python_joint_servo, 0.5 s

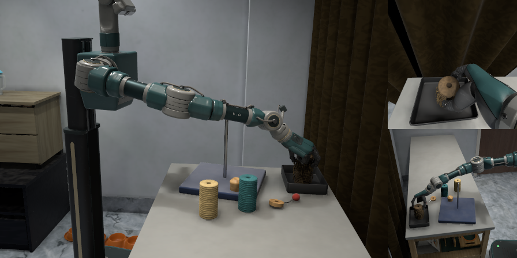R joints 79 6 -95 35 77 -32 57, 806 38 95, 11 47 -88, 98 -19 2, 55, tips 16 10 125, 24 80 126, 6 79 126, -10 43 56, -22 41 51. Torso joints 657. Base. Camera 817 -1364 574, -29 92 -26, 95 30 1
arm.servo_j([1.374, 0.104, -1.652, 0.603, 1.336, -0.552, 0.996])
arm.gripper.move(0.055)
arm.move_thumb(0.016, 0.010, 0.125)
arm.move_index(0.024, 0.080, 0.126)
arm.move_middle(0.006, 0.079, 0.126)
arm.move_ring(-0.010, 0.043, 0.056)
arm.move_little(-0.022, 0.041, 0.051)
torso.move(0.657)
base.move(0.000, 0.000, 0.000)

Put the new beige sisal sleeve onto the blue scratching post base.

arm.servo_j([1.486, 0.478, -1.719, 1.202, 1.030, -0.679, 1.483])
arm.gripper.move(0.096)
arm.move_thumb(0.016, -0.011, 0.124)
arm.move_index(0.023, 0.104, 0.125)
arm.move_middle(0.006, 0.105, 0.126)
arm.move_ring(-0.010, 0.042, 0.064)
arm.move_little(-0.021, 0.040, 0.055)
